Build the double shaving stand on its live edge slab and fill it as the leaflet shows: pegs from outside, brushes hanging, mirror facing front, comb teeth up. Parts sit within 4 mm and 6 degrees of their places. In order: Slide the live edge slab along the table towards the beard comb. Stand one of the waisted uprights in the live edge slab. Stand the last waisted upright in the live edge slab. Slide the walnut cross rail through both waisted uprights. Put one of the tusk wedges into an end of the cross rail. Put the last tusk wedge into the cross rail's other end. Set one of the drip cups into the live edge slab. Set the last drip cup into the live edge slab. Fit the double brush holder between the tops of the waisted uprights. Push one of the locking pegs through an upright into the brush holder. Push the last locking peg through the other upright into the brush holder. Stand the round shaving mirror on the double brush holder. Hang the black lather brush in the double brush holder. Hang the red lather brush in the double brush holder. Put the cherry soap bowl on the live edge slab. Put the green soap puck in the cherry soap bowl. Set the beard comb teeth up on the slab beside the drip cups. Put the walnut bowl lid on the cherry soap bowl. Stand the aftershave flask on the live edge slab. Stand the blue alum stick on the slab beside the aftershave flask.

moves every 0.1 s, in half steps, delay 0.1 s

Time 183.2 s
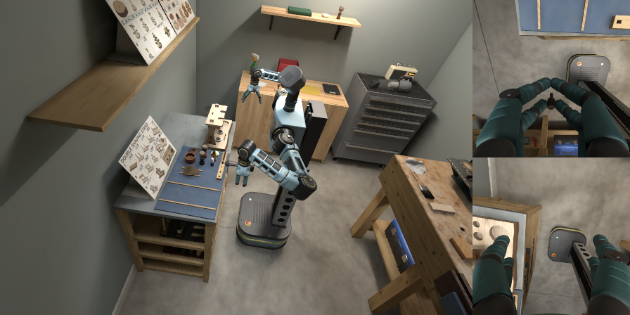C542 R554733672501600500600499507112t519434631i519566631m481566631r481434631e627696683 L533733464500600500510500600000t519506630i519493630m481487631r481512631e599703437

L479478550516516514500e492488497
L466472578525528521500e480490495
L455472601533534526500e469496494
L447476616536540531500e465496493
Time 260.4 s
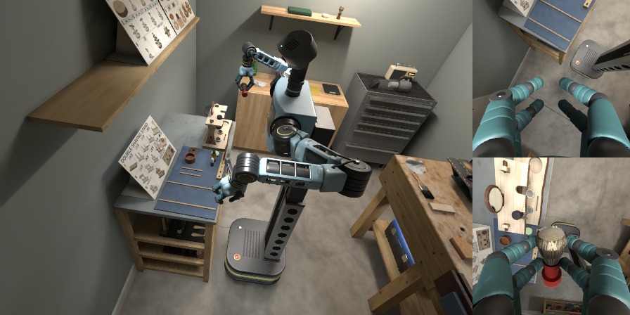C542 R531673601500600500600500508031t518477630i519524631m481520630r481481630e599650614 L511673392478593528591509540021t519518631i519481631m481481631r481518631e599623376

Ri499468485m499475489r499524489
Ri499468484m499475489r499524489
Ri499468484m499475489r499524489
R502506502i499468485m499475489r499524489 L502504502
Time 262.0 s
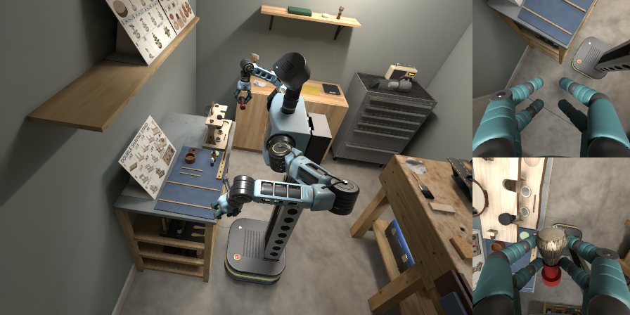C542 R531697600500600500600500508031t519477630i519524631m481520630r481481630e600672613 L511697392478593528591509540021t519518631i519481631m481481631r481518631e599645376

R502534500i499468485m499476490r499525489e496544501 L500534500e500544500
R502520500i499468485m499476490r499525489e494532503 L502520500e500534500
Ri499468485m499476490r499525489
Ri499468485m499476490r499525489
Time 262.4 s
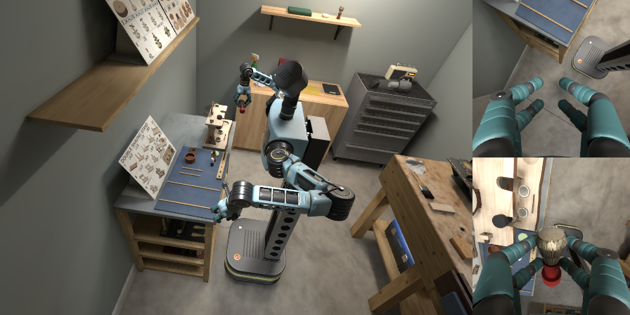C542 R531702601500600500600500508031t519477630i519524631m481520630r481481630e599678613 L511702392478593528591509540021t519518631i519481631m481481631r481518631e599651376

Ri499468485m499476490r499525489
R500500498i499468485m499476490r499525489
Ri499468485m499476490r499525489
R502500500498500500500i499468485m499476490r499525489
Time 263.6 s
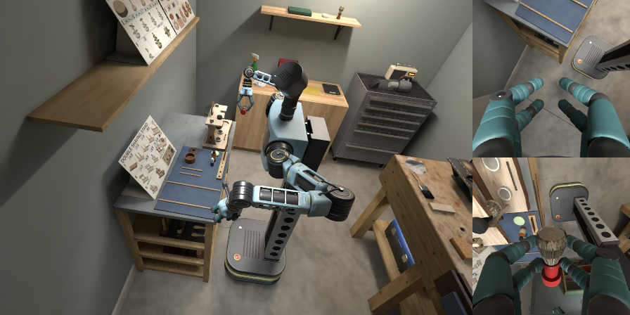C542 R537710600494587451597493477031t519477630i519524631m481520630r481481630e613675607 L511702392478593528591509540021t519518631i519481631m481481631r481518631e600652376

R519528512448554515500i499468485m499476490r499525489
R522526515449556518500i499468485m499476490r499525489e557536445
R526524517453558520500e561542433
R530518518458558525500t500518495i499470487m499479492r499522491e562524427
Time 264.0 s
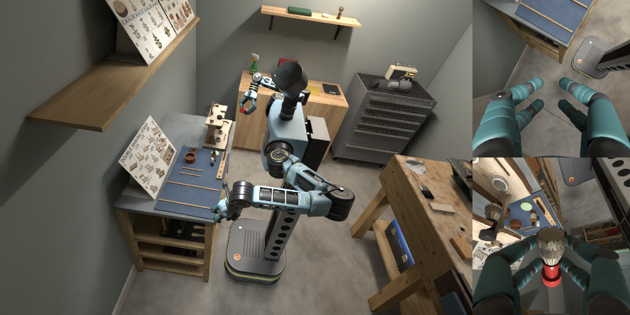C542 R539714602469568433587492451031t519477630i519524631m481520630r481481630e620678601 L511702392478593528591509540021t519518631i519481631m481481631r481518631e600652376

R526506515470552530500t500513496i499476490m499485495r499516494e561478433
R521494511480544534500t500514496i499476490m499485495r499516494e550390458
R513482506491536539500i499476490m499485495r499516494e520326482
R504468497502530551500t500516495i499473488m499481493r499519492e484294496
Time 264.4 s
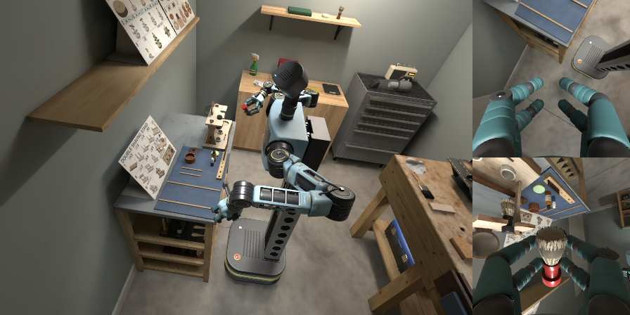C542 R543714604435544438568498427032t519476631i519524630m481520630r481481630e632666589 L512702392478593528591509540021t519518631i519481631m481481631r481518631e600652376

R493460489514526562500t500518494i499470487m499478492r499522491e460322501
R482464482522522567500t500520493i499468485m499476490r499525489e466394502
R472476480521522569500i499468485m499476490r499525489e485474506
R457502492509528570500i499468485m499476490r499525489e492542529
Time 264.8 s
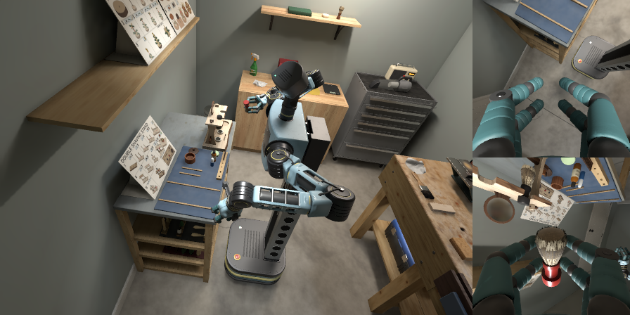C542 R541707603416524451554526420032t519476631i519524630m481519630r481481630e627644589 L511702392478593528591509540021t519518631i519481631m481481631r481518631e600652376

R444532513494534564500i499468485m499476490r499524489e478582560
R430566539478542550500i499469485m499477490r499524489e455604581
R426586555468542532500
R435586552468536516500
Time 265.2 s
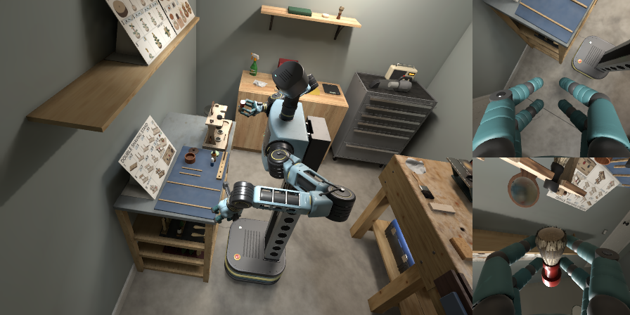C542 R530715608404486475519534408031t518476631i519524630m481520630r481481630e621661601 L512702392478593528591509540021t519518631i519481631m481481631r481518631e600651376

R450572540473526507500e446572543
R462558531476520501500e392516569
R464560530476518499500e342496583
R457580537472522494500e305514576
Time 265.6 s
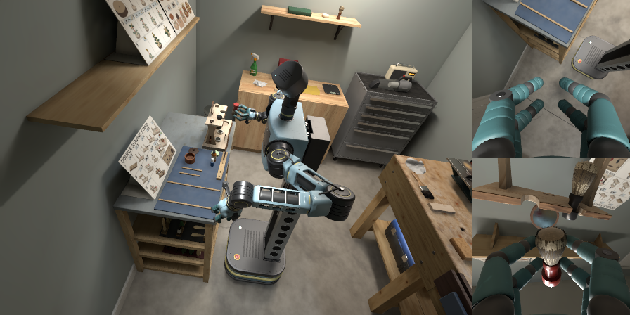C542 R523725615403479489506521402031t518476631i519524630m481520630r481481630e612669608 L512702392478593528591509540021t519518631i519481631m481481631r481518631e600651376

R450598540470526494500
R455592533472524494500i499469485m499477490r499524489
R467570522478518495500i499469485m499477490r499524489
R483540508486512496500i499469485m499477490r499524489
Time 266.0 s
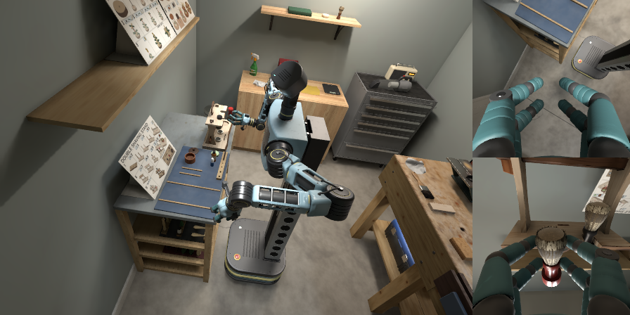C542 R515741623402482506493505400031t518476631i519524630m481520630r481481630e580674619 L511702392478593528591509540021t519518631i519481631m481481631r481518631e600652376

R494516499492506499500i499469485m499477490r499524489
Ri499469485m499477490r499524489
Rt500517495i499473489m499481493r499520492
Rt500513496i499477491m499485495r499516494
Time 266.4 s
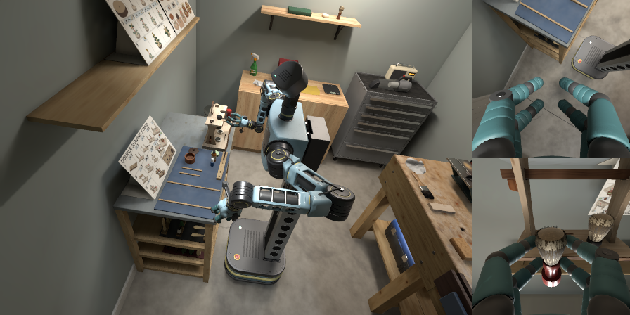C542 R514745624402483510489501401031t518476631i519524630m481520630r481481630e573678618 L511702392478593528591509540021t519518631i519481631m481481631r481518631e600652376

Ri499477491m499485495r499516494
Rt501514496i499477491m499485495r499516494
R498498500i499476491m499485495r499516494 L500500498
Ri499476491m499484495r499517494
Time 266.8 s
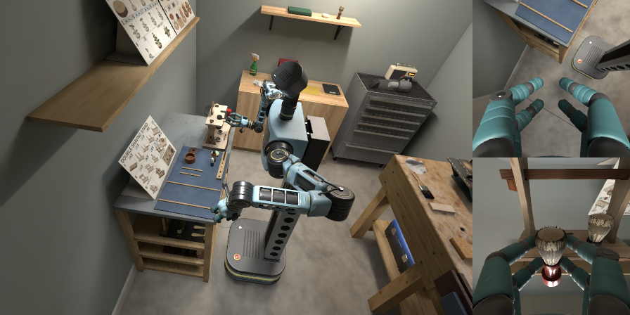C542 R514745624402483510489501401032t519476631i519524630m481520630r481480630e573678618 L511702392478593528591509540021t519518631i519481631m481481631r481518631e600652376

Ri499476491m499484495r499517494
Ri499476491m499484495r499517494
Ri499476491m499485495r499517494
Ri499476491m499485495r499517494
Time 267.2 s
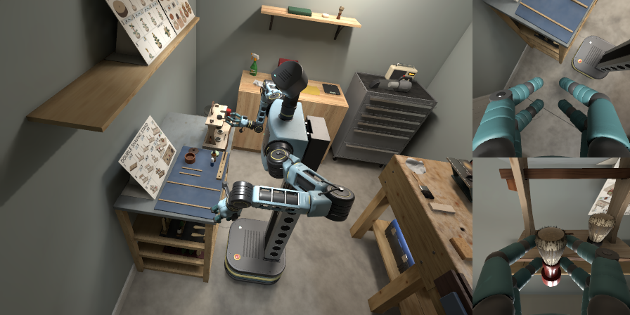C542 R514745624402483510489501401032t519476631i519524630m481520631r481480630e573678618 L511702392478593528591509540021t519518631i519481631m481481631r481518631e599652376

Rt500514496i499477491m499485495r499517494
R496498499500500502500i499477491m499485495r499517494
R488498500501500504500i499477491m499485495r499517494e500510498
R475500503501500504500i499477491m499485495r499517494
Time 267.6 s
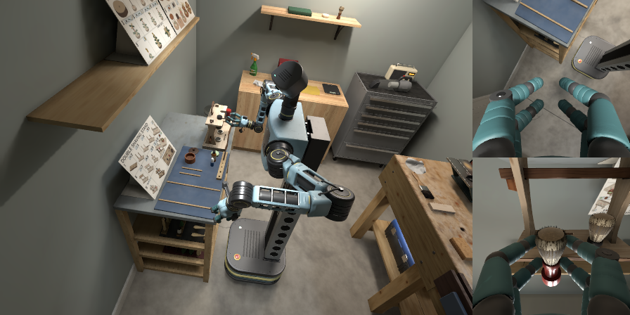C542 R513745624402482510489501401032t519476631i519524630m481520631r481480630e573679618 L511702392478593528591509540021t519518631i519481631m481481631r481518631e599652376

R465500504i499477491m499485495r499517494
R459500505i499477491m499485495r499517494
R455500504t500516495i499474489m499482493r499520492e492506499
R459502503t500518494i499471487m499479491r499522490e498510498
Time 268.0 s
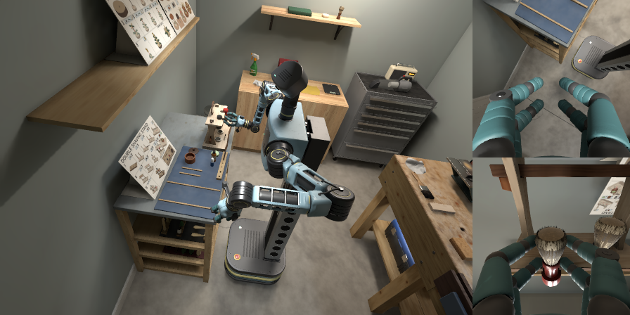C542 R507745625402481510489501401032t519476631i519524630m481520631r481480630e572680618 L511702392478593528591509540021t519518631i519481631m481481631r481518631e599651376

R469504502t500520493i499469485m499477489r499525488
R482504502i499469486m499477490r499525489
Ri499469486m499477490r499525489
Ri499469486m499477490r499525489
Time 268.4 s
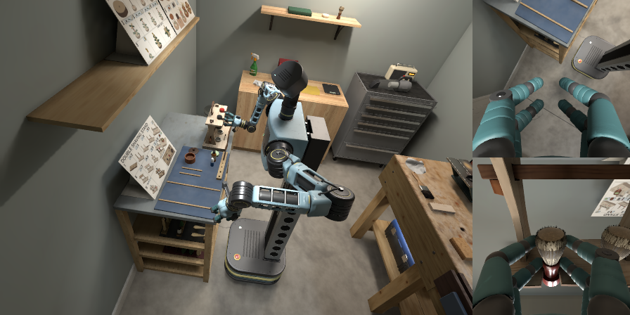C542 R501746625402481510489501401032t519476631i519524630m481519630r481480630e571681617 L511702392478593528591509540021t519518631i519481631m481481631r481518631e599651376

hold
hold
Rt500514496i499477491m499483494r499518493
Rt500504499i500493498m500495498r500505498
